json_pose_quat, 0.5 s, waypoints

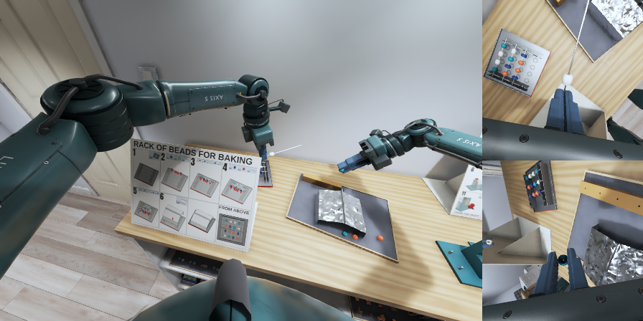R 518 -359 177, 10 72 -68, 5 -69 -72, 15. L 534 -90 227, 4 -21 -98, -99 -16 0, 1. Base. Camera 114 -3 572, 76 -3 -65, -4 -100 0
{"right": {"position": [0.518, -0.359, 0.177], "rotation": [0.395, -0.917, -0.002, -0.053], "gripper": 0.015}, "left": {"position": [0.534, -0.090, 0.227], "rotation": [0.068, 0.756, -0.645, 0.082], "gripper": 0.001}, "base": [0.000, 0.000, 0.000]}

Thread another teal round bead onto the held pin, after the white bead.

{"right": {"position": [0.536, -0.295, 0.228], "rotation": [0.489, -0.861, 0.142, -0.006], "gripper": 0.011}, "left": {"rotation": [0.068, 0.757, -0.645, 0.082], "gripper": 0.000}}
